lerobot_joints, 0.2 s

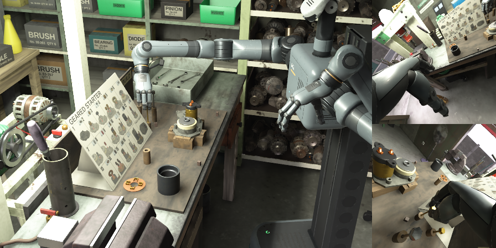R joints 74 40 -49 43 109 -87 -75, 696 -199 929, 1 4 -100, -1 100 4, 6, tips 17 36 123, 24 57 125, 6 59 124, -13 41 62. L joints -40 66 101 139 114 -107 23, 249 422 1176, 0 1 -100, -100 0 0, 96, tips 17 13 122, 29 -106 123, 6 -107 125, -18 -107 121. Torso joints 589. Base. Camera 677 1584 1848, -7 -87 -49, -100 8 -1
{"right_j1.pos": 74.3, "right_j2.pos": 40.0, "right_j3.pos": -48.8, "right_j4.pos": 43.4, "right_j5.pos": 109.0, "right_j6.pos": -87.0, "right_j7.pos": -74.6, "right_grip.pos": 6, "right_thumb_x.pos": 16.7, "right_thumb_y.pos": 36.0, "right_thumb_z.pos": 122.9, "right_index_x.pos": 24.4, "right_index_y.pos": 57.4, "right_index_z.pos": 124.5, "right_middle_x.pos": 5.6, "right_middle_y.pos": 58.9, "right_middle_z.pos": 124.4, "right_ring_x.pos": -13.2, "right_ring_y.pos": 40.6, "right_ring_z.pos": 62.4, "left_j1.pos": -39.5, "left_j2.pos": 65.6, "left_j3.pos": 100.6, "left_j4.pos": 139.2, "left_j5.pos": 113.7, "left_j6.pos": -106.7, "left_j7.pos": 23.1, "left_grip.pos": 100, "left_thumb_x.pos": 16.9, "left_thumb_y.pos": 12.7, "left_thumb_z.pos": 122.0, "left_index_x.pos": 29.1, "left_index_y.pos": -106.0, "left_index_z.pos": 123.5, "left_middle_x.pos": 5.6, "left_middle_y.pos": -106.9, "left_middle_z.pos": 124.6, "left_ring_x.pos": -18.0, "left_ring_y.pos": -107.0, "left_ring_z.pos": 121.0, "t1.pos": 588.9, "forward.pos": 0.0, "left.pos": 0.0, "turn_left.pos": 0.0}

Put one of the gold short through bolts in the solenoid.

{"right_j1.pos": 75.6, "right_j2.pos": 43.1, "right_j3.pos": -47.2, "right_j4.pos": 48.6, "right_j5.pos": 109.7, "right_j6.pos": -89.7, "right_j7.pos": -70.5, "right_grip.pos": 0, "right_thumb_x.pos": 18.8, "right_thumb_y.pos": 50.9, "right_thumb_z.pos": 117.7, "right_index_x.pos": 23.5, "right_index_y.pos": 49.8, "right_index_z.pos": 121.9, "right_middle_x.pos": 5.6, "right_middle_y.pos": 52.0, "right_middle_z.pos": 121.4, "right_ring_x.pos": -13.2, "right_ring_y.pos": 40.6, "right_ring_z.pos": 60.0, "left_j1.pos": -39.5, "left_j2.pos": 65.6, "left_j3.pos": 100.6, "left_j4.pos": 139.3, "left_j5.pos": 113.8, "left_j6.pos": -106.8, "left_j7.pos": 23.1, "left_grip.pos": 100, "left_thumb_x.pos": 16.9, "left_thumb_y.pos": 12.7, "left_thumb_z.pos": 122.0, "left_index_x.pos": 29.1, "left_index_y.pos": -106.0, "left_index_z.pos": 123.5, "left_middle_x.pos": 5.6, "left_middle_y.pos": -106.9, "left_middle_z.pos": 124.6, "left_ring_x.pos": -18.0, "left_ring_y.pos": -107.0, "left_ring_z.pos": 121.0, "t1.pos": 588.9, "forward.pos": 0.0, "left.pos": 0.0, "turn_left.pos": 0.0}
